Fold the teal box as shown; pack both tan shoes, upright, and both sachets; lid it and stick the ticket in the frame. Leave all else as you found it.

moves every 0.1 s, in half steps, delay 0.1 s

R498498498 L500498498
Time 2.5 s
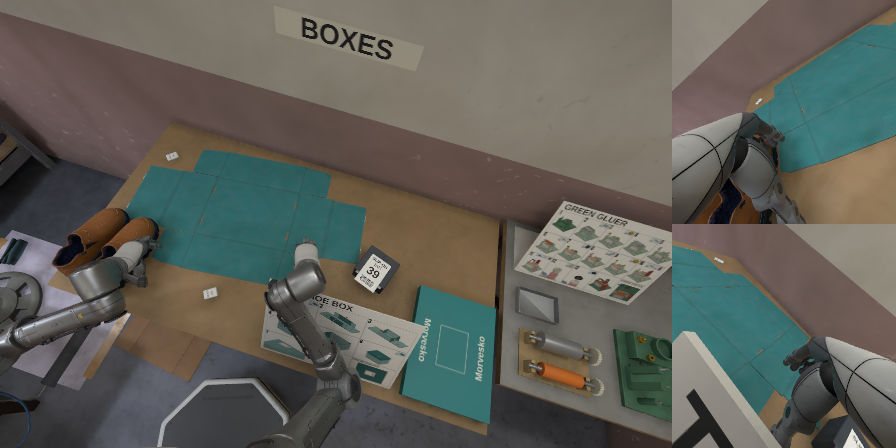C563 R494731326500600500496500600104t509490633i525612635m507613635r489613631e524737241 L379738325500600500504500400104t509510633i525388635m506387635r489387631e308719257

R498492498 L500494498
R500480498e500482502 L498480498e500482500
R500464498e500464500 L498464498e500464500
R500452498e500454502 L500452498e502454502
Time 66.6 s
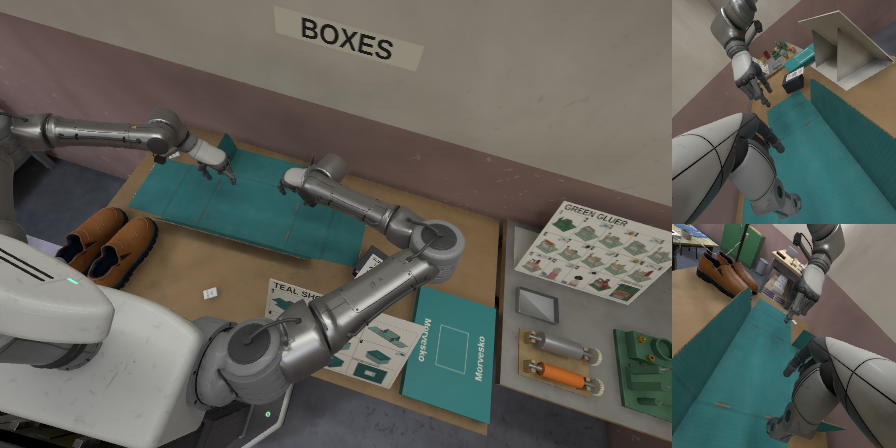C563 R487718377500600501412499548043t512510634i516591635m507547580r489543571e563642304 L426719395501600499401501511042t512490634i516409636m507453580r489456571e321647363

R536492450 L557552543502480502500
R511496482 L534584525502492500500
L512604512502496498500
L499610504
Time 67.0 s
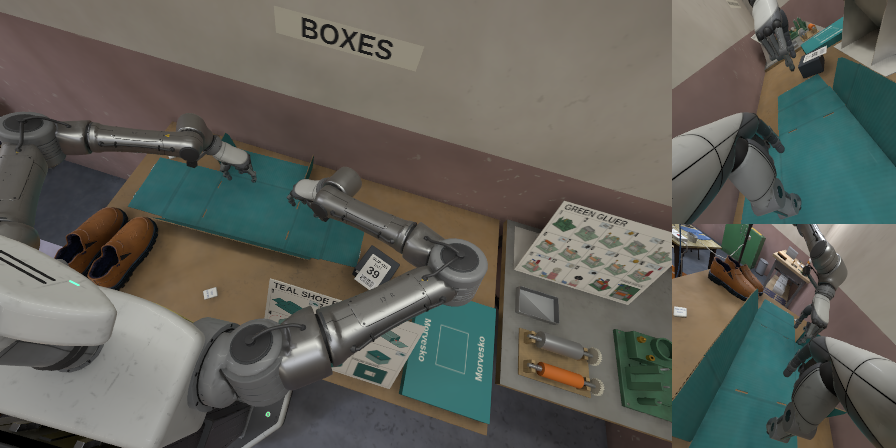C563 R493717369500600500412500548043t512510634i516591635m507547580r489543571e569639293 L438735403499600499400499498043t512490634i516408636m507453580r489456571e337658369

L496610497e520566489
R499498496 L497606495e526562491
L497588495e524554490
L497566495e520542491
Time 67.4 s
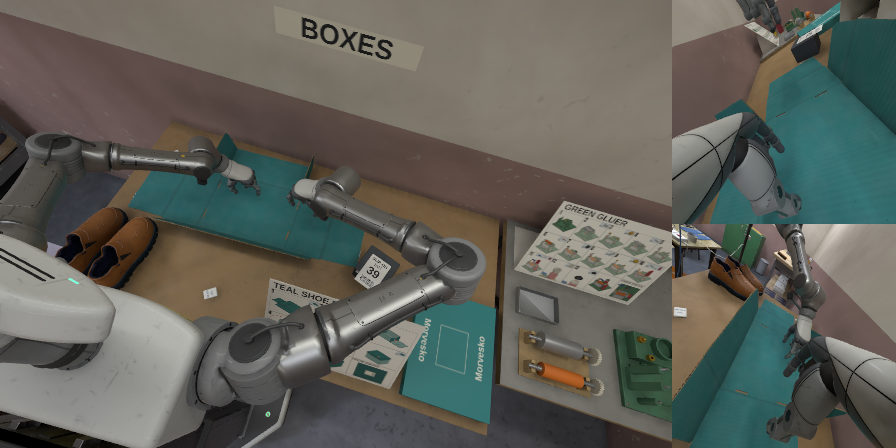C563 R493716368500600500412500548043t512510634i516591635m507547580r489543571e569639293 L437755403500600499400500498043t512490634i516408636m507453580r489456571e341668367

L496548497
L498534498
L494522497
hold
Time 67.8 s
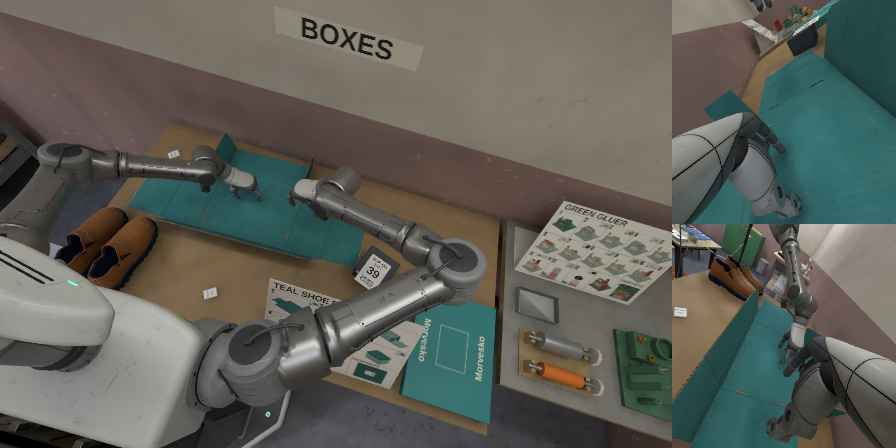C563 R493716368500600500412500548043t512510634i516591635m507547580r489543571e569639293 L438762403501600500400501498042t512490634i517410635m507453580r489456571e343674366

hold
Li499498500
hold
Li499497500
R498500502
R497500504
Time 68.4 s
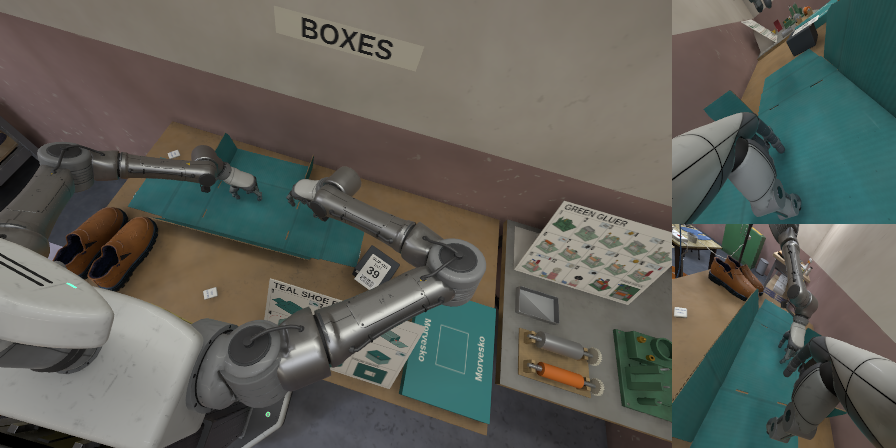C563 R493716368500600500412500548043t512510634i516591635m507547580r489543571e569639293 L438762403501600500400501498042t512490634i517410635m507453580r489456571e344674366

Lt500500501i499497500
Li499496500
hold
hold
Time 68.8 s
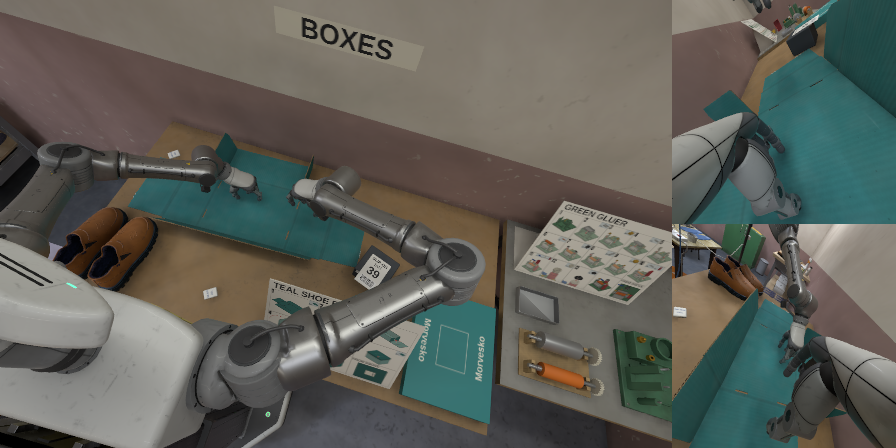C563 R493717369500600500412500548043t512510634i516591635m507547580r489543571e568639294 L438762403500600500400500498042t512490634i517409635m507453580r489456571e344674366

Rt500502500i500503500 Li498496500
Rt503521502i502513499m499501515r500499505
Rt509553495i505536491m497527547r499506532
Rt514576480i508549480m497582550r495547557 Li498495501
Rt515573467i509544476m499614513r489604535
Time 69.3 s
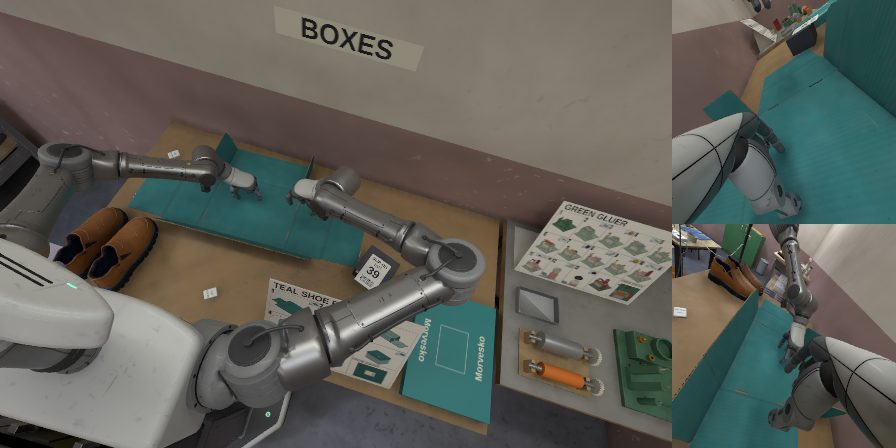C563 R493717369500600500412500548032t515530636i518606634m506549599r490542580e568639294 L438762403500600500400500498042t512490634i516409635m507453580r489456571e344674366

Rt511548470i508526482m501592483r491602506 Li498495500
Rt505522482r499564482 Li498494500
Rt501504496i502505495m500506495r502517488 Lt500501499i498494499
Rt499498501i502495504m500479515r502499500
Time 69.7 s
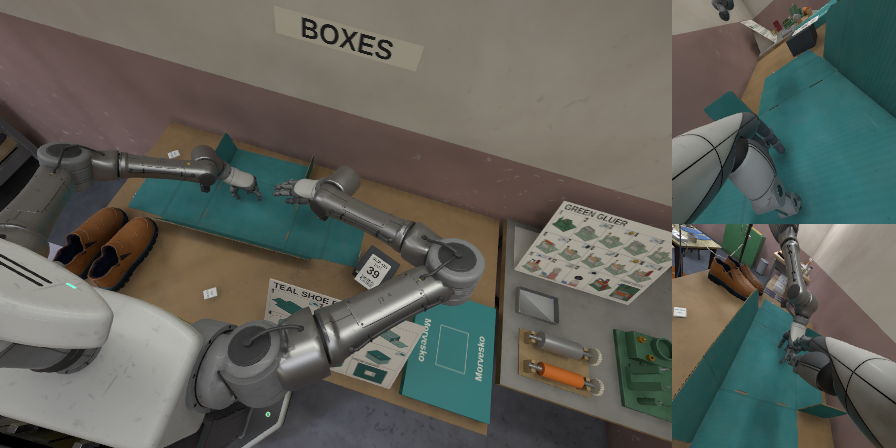C563 R493717369500600500412500548039t530602603i528651610m505664612r480649613e568639294 L438762403501600500400501498042t512489634i516409636m507453580r489456571e344674366

Rt499493502i502483514m500417520r503452519
Rt498487499i503475518m501386479r507402498
Rt498487499i501474517m501408442r508400456 Li499494500
Rt499490498m501459442r504440433 Lt500500501
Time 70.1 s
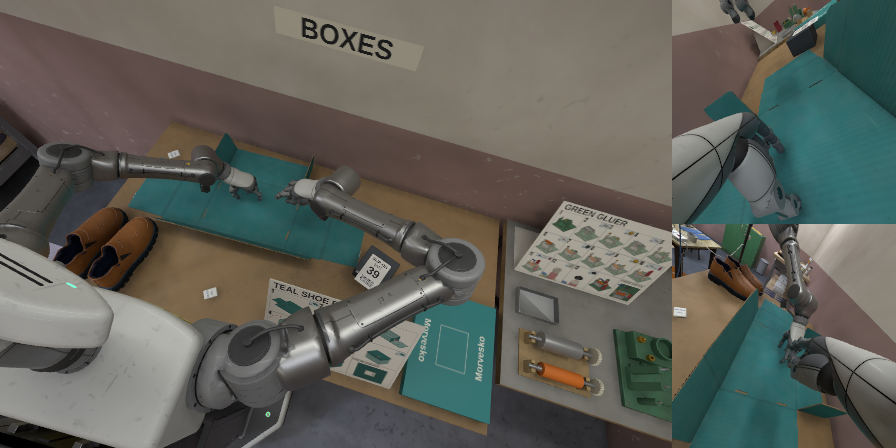C563 R493717369500600500412500548000t529597604i531636622m505583632r485601630e568639294 L438762403501600500400501498042t512490633i516409635m507453580r489456571e344674366

hold
Rt500497499i500497501 Lt500499501
Rt500498500 Lt500499500
R505508485500496500500t500498501 Li499494500
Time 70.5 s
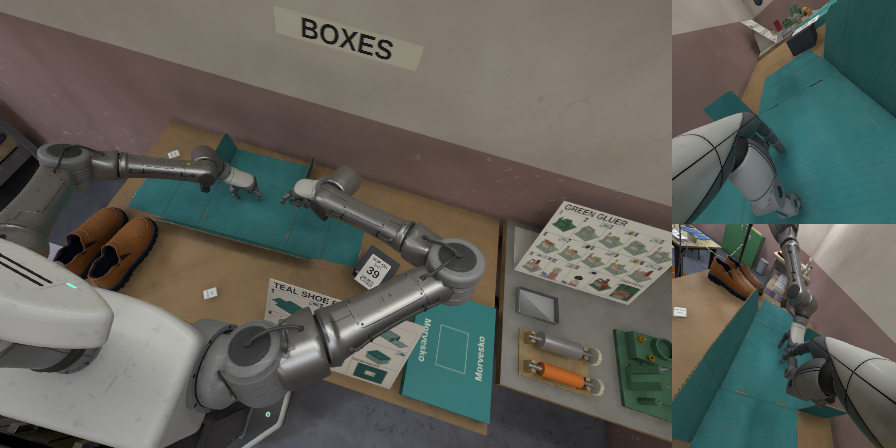C563 R493716369500600500412500548000t528587602i531619631m506542576r489541564e569639294 L438762403501600500400501498042t512489634i516409635m507453580r489456571e344674366

R518522448500490500500
R527532420500486500500m500500497
R531536410500484500500t500499500 Lt500499500
R531536410498484500500e519490442
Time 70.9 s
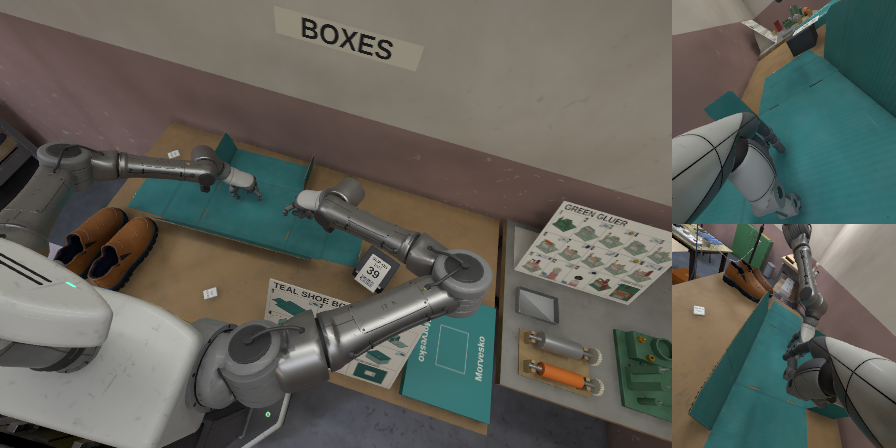C563 R497721359500600501409500543000t527586602i531619631m506542576r489541563e572639286 L438762403501600500400501498042t512489633i516408636m507453580r489456571e343674366

R531536410498486502500e514488446
R530538412498484500500m501500497 Lt500498500
R530538412498484500500
R529548428498486500500 Li498494499
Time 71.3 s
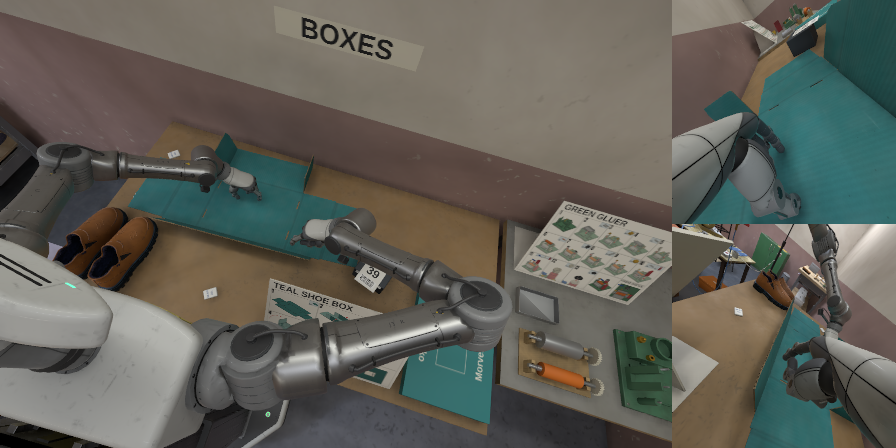C563 R504729339500600501405500531000t527586601i531619631m505543574r489541563e576637273 L438762403501600500400501498042t512489633i516408636m507453580r489456571e344674366

R529568465498490500500 Lt500498500
R527584499498494500500 Lt500498500
R522590524m500500497 Lt500498501
R517590538 L496520497
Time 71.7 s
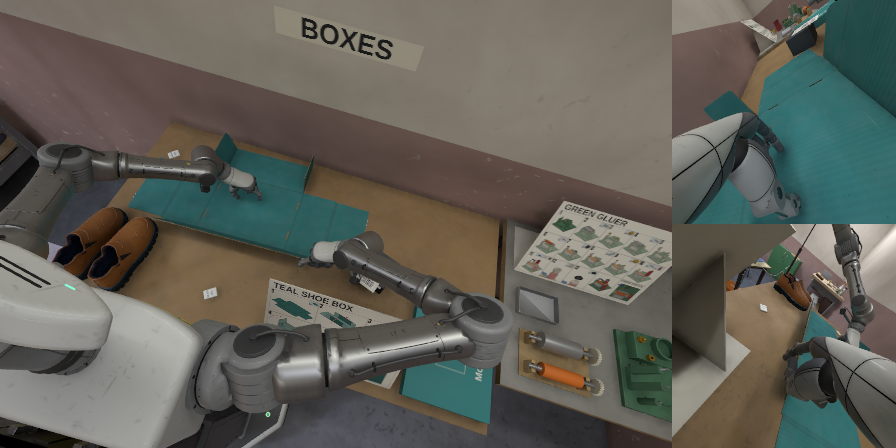C563 R510743330500600500403500524000t527586601i531619631m506543574r489541563e576642269 L438762403500600500400501498043t512489633i516407635m507453580r489456571e344674366

R517588542e483562548 Lt500497501
R516568548e481552547 Lt501496500i500496500
R512526557500496498500m500500497e484528542 Li500496501
R510496565500494498500e484516542
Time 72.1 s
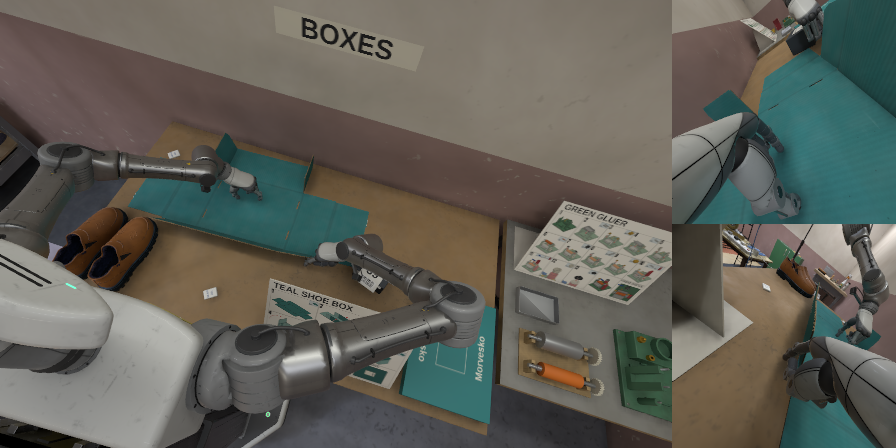C563 R514762339499600500403499523000t527586601i531619631m506543573r489541563e573655278 L438762403500600500400500498043t512489634i516407635m507453580r489456571e344674366

R507486570502494498500e485510540
R501480573500494500500m500500498e479514549 Li500496500
R487474581500492500500e473510560 Li500497500
R470470586500490500500m501500498 Lt500492500i500506500m500500499r500500499
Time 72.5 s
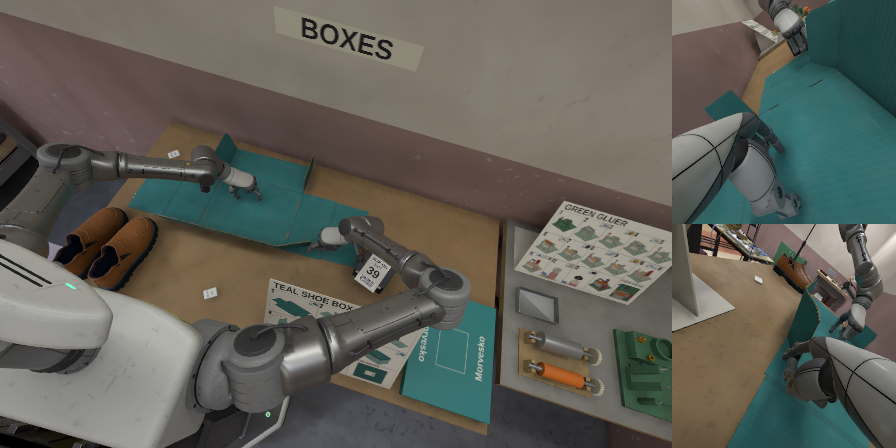C563 R516760353499600500402499518000t527586602i531619631m505543571r489541563e569658288 L438762403501600500400501498042t512489633i516407636m507453580r489456571e343674366

R453472581500488498500 Lt501486500i501513500m500500496r500500497
R437478568500486498500 Lt501485499i501514499
R422484557500486500500 Lt501488500i501511500m500500496r500500497
R415494543500484500500e449512568 Lt500493500i501508500m500500497r500500497
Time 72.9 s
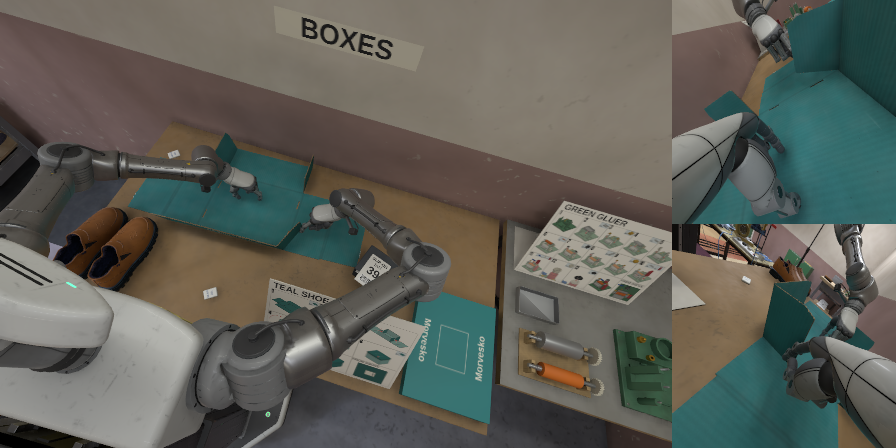C563 R506754371500600500400500509000t527586602i531618631m506543571r489541563e561661302 L438762403501600500400501498040t512487634i516409636m507453577r489456569e344674366

R407502530500478498500e445512565 Lt499497500i500505500m500500497r500500497
R406508515500474498500e445520557 Lt499499500i500503500m500500497r500500497
R407516497500472500500e446524549 Lt499500500i500502500m500499498r500499498
R417520485502474500500 Lt499501500i500501500m500499500r500499500
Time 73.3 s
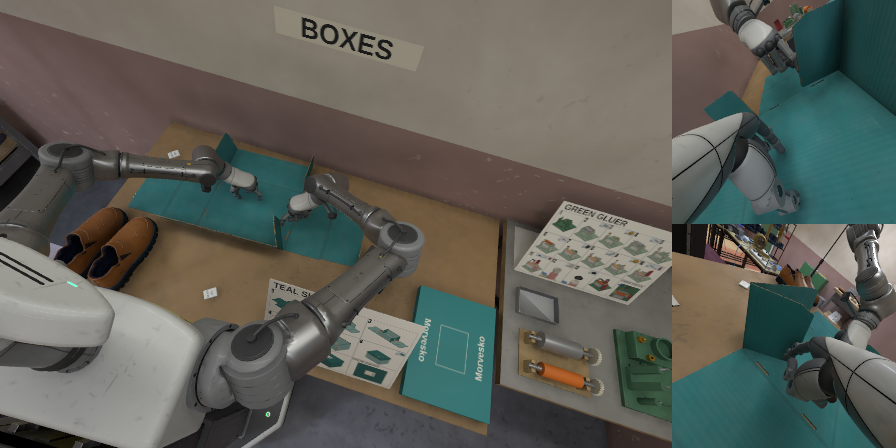C563 R487754378500600500400500492000t527586602i531618631m506543571r489541563e550664316 L438762403501600500400501498037t513485634i516410635m507453573r489456565e344674366

R435522476502478500500i499502499 Lt499502500m500500502r500499501
R452520471500482500500 Lm500500503r500500503
R465520467500488500500 Lt499503501i500500501m500500503
R478516474500494500500 Lm500500503r500501503
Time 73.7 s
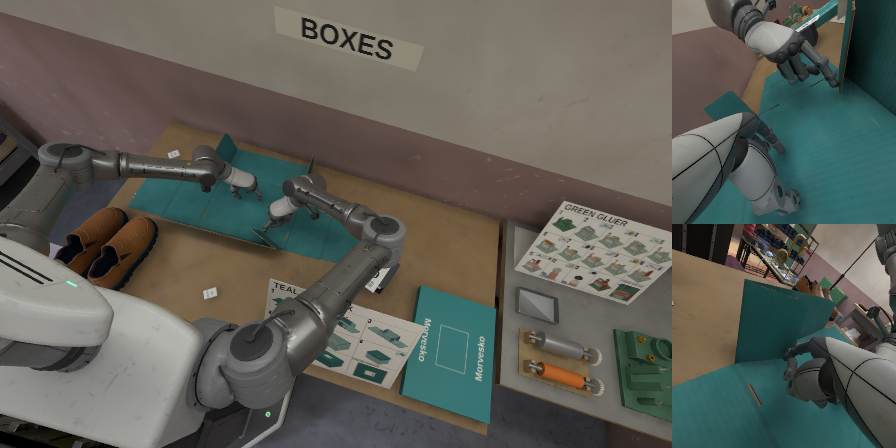C563 R472759373500600500403500475000t527586602i530618631m506543571r489541563e542668321 L438762403501600500400501498037t513485633i516410635m507453574r489455566e344674366

R490506488i501501500
R496500497i501501500 Lt499504500m500500502
Ri502502500 Lr500500501
R510494510500504500500
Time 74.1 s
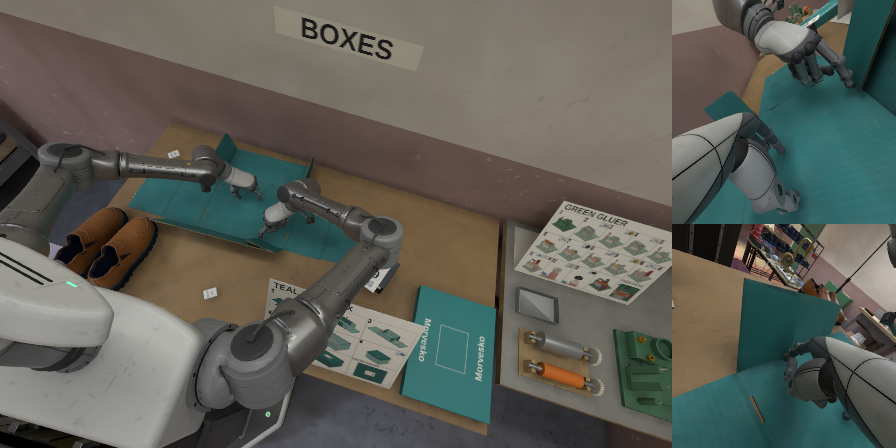C563 R469761370500600500404500472000t527586602i530618631m506543571r489541563e542670321 L438762403501600500400501498037t513485634i516410636m507453577r489456568e344674366

R535480531500512500500i502502499 Li500499500r500500501
R560470541500520500500i502502499e520476491 Lm500500501
R577470534500526500500i501500499e532472481
R586476518500528500500e540478469
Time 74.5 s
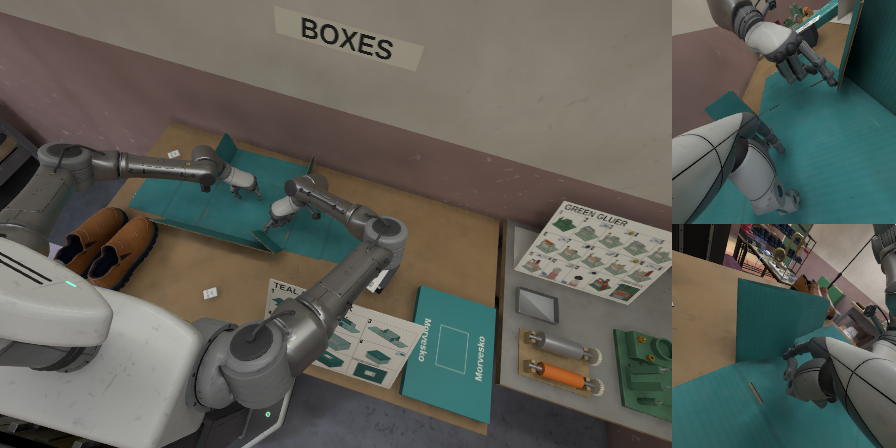C563 R476757375500600500402500481000t527586602i532620631m506543571r489541563e545667320 L438762403501600500400501498037t513485633i516410636m507453578r489456569e344674366

R589484500500528500500i499499500e547482456
R590484486500526500500i499499501e550478448
R586472477500520500500
R565450479500514498500
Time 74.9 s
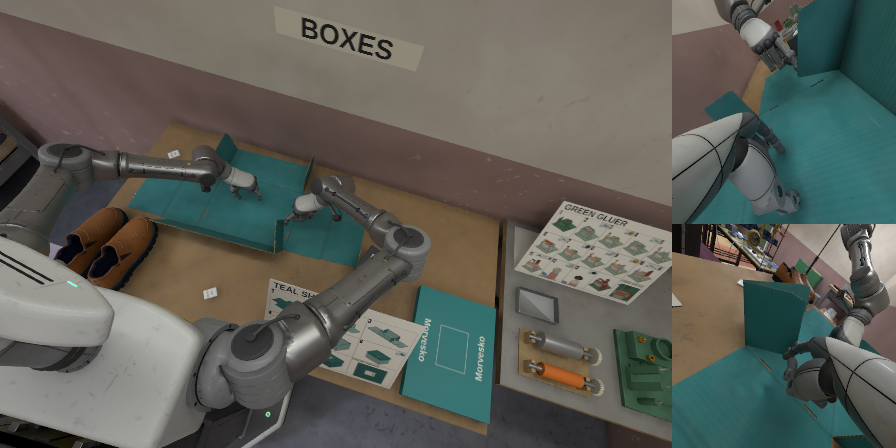C563 R496753376499600500400499502000t527586602i531620630m506543571r489541563e555661310 L438762403501600500400501498037t513485633i516410635m507453579r489456569e344674366

R530422489
R505402497e516444489
R496394501498500500500e511440494
R496392501e509442494
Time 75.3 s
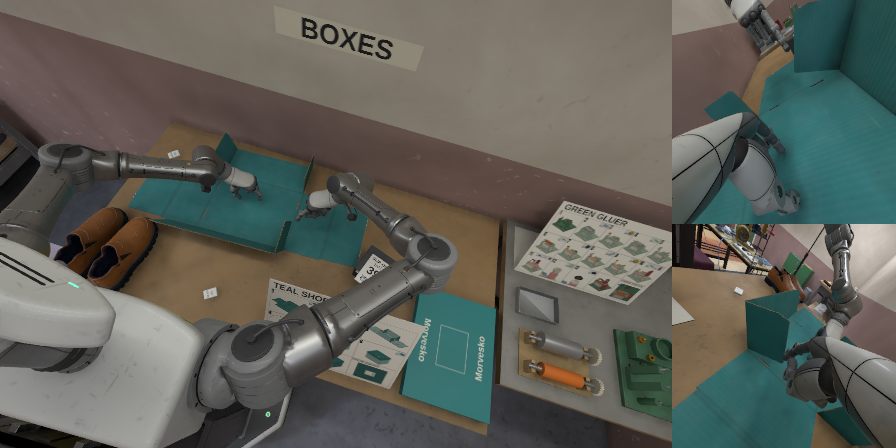C563 R505737373500600501400500508000t527586602i531619631m506543571r489541563e563651302 L438762403501600500400501498037t513485633i516410635m507453579r489456569e344674366

R498394502e510446492
R498414500e505458497
R498456500
hold
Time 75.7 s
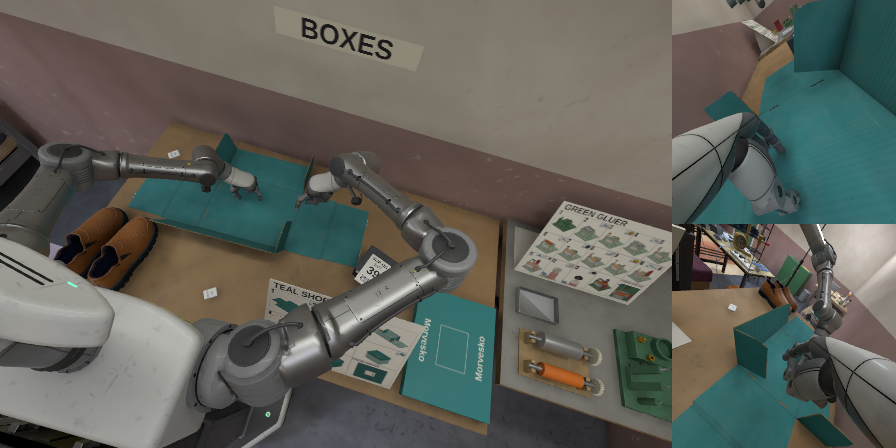C563 R505715373500600501400500508000t527586602i531619631m506543571r489541563e566638299 L438762403501600500400501498037t513485633i516410635m507453579r489456569e344674366

hold
R498500502
hold
R500500500500502500500
